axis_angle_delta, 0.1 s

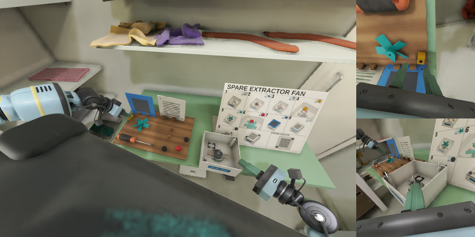R 388 -124 950, 47 85 -25, 87 -49 0, 0. L 419 491 939, 50 -10 -86, 18 98 -1, 36. Base. Camera 114 33 1419, 61 27 -74, 41 -91 0

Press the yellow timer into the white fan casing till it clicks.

right position: 0.1 -0.1 -0.4; rotation: -0.80 0.59 -0.09 0.8
left position: 0.8 0.7 0.0; rotation: 0.11 0.13 0.99 6.6
base: 0.0 0.0 0.0
